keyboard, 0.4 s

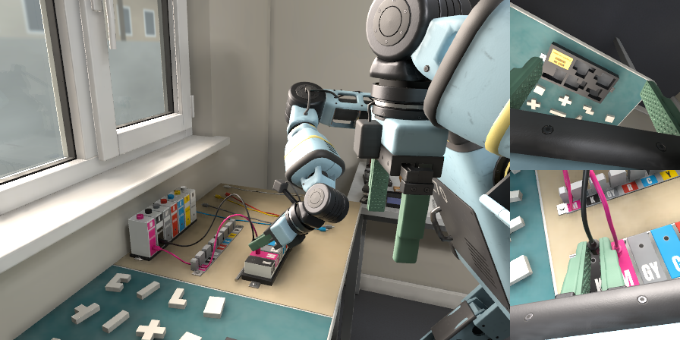R 8 439 786, -68 64 35, 44 -1 90, 12. L 152 185 381, -1 100 0, -7 0 -100, 110. Base. Camera 526, 0 31 95, 100 -1 0

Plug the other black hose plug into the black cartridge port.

R> f2 s2 x11
